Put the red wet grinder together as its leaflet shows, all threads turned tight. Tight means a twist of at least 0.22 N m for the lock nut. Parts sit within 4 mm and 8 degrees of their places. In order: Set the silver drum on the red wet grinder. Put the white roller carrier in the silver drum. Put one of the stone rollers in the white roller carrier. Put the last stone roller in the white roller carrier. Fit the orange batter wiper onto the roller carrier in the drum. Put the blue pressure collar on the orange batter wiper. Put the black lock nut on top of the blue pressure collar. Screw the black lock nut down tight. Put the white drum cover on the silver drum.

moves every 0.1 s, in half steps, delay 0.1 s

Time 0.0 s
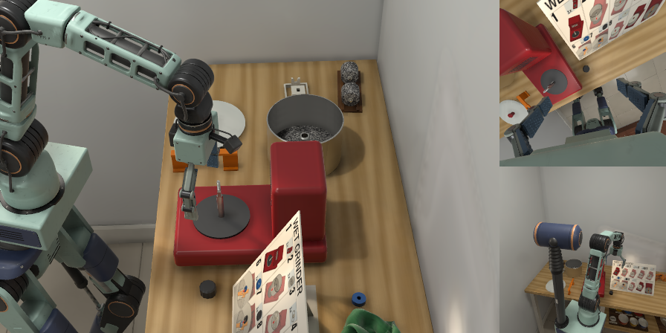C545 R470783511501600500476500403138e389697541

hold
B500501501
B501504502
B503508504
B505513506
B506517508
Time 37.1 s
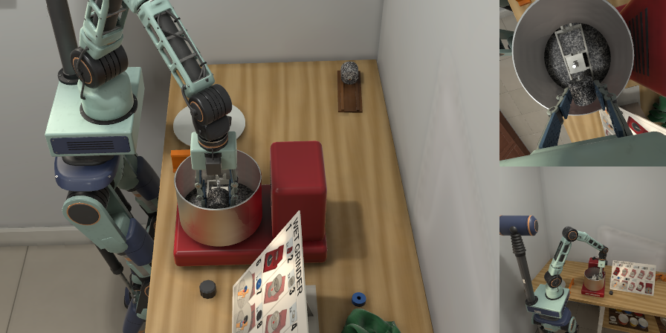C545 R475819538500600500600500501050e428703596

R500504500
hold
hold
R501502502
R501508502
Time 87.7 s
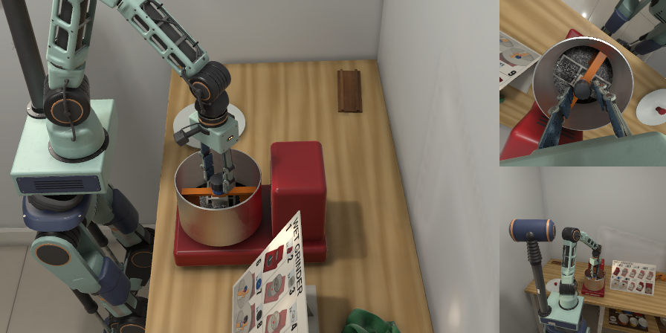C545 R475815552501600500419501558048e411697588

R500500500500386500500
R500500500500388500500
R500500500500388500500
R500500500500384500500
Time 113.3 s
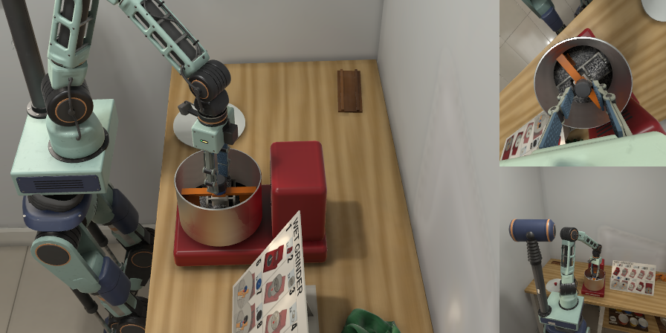C545 R475813552501600500539500592048e411697591

Re514506528
Re518508533
R500500500e522510536
Re525512541
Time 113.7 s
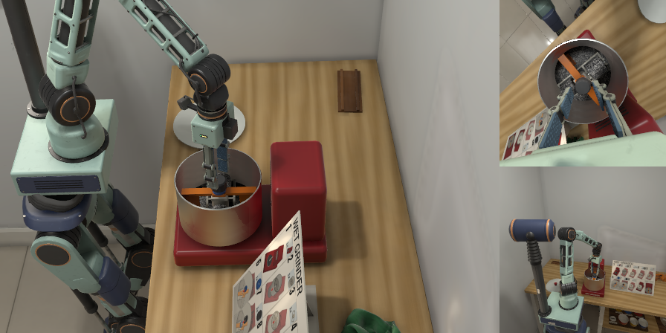C545 R475811552501600500539500592048e412698596

Re526516544
R500498500e529520548
Re533524551
Re536528552
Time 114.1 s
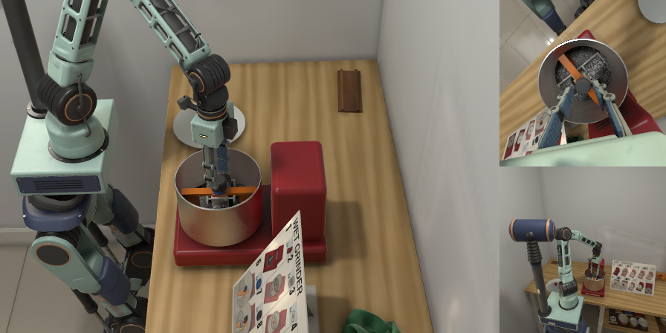C545 R474811552500600500539499592048e418701606

Re540532553
R500482508500492500506e516522545
R498450524500484500500e472498528
R494432548500474500500e442484527
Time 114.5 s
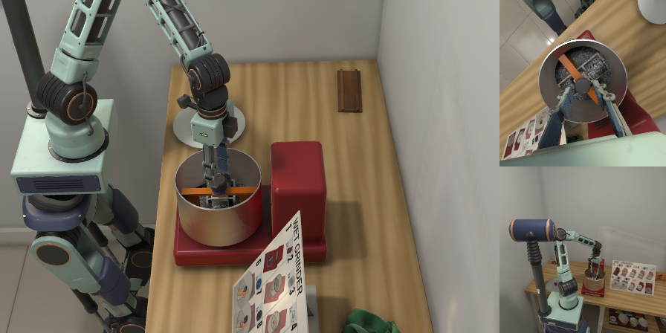C545 R475809552500600500537500593049e424707616

R491438570500468500500e435488539
R490458588500466500500
R489478594500464502500
R489492592500464502500
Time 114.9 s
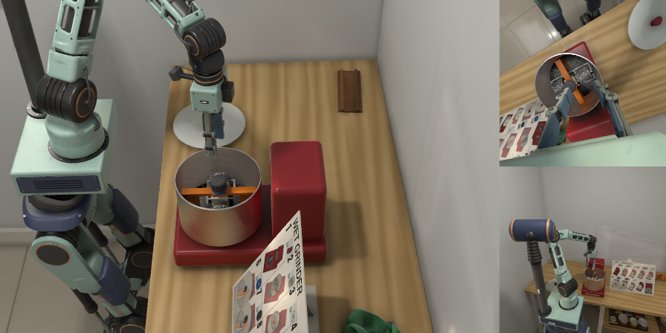C545 R473797566501600500516500599054e410705625

R490502588501464502500
R491510586502464500500e450500518
R490514582502462500500
R489518578502464500500
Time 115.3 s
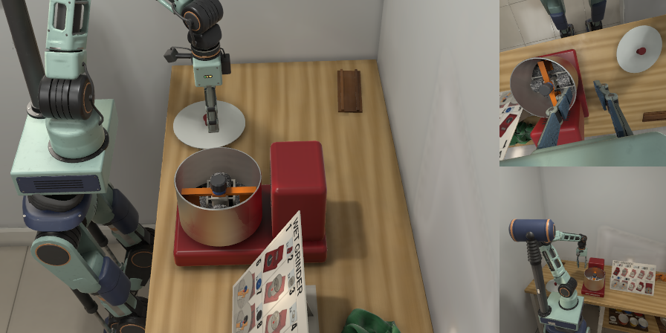C545 R471797586501600500488501599054e398706632

R491520576502464500500
R491524576500464500500e466502504
R491526576500464500500
R492528574502464500500
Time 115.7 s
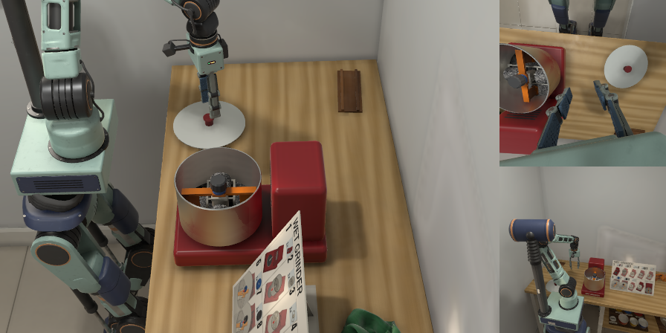C545 R468801602501600500461501592054e390706635

R492532574502464500500
R491534570500464500500
R490538572500464500500
R492540572502464500500e497496495
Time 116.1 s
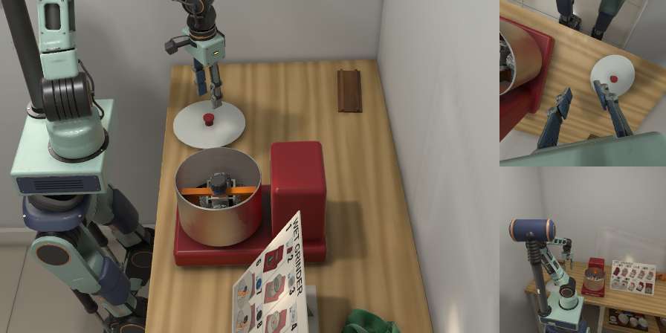C545 R466809620500600499435501576054e385707636

R493544570502464500500e506490485
R493548568502464500500
R491554570500464498500
R491562570500464498500
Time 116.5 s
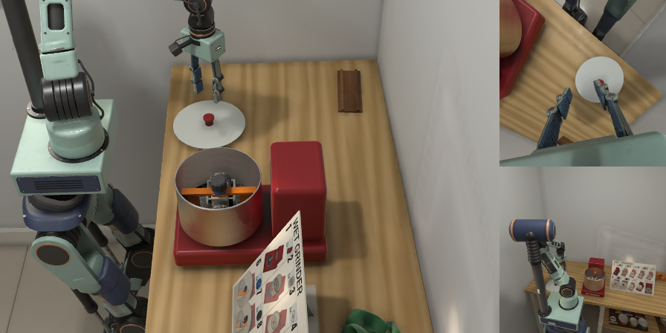C545 R464817634500600500419500559054e387707636

R491570568502464500500
R494578558502466500500
R495580544502470499500
R498570526502478499500
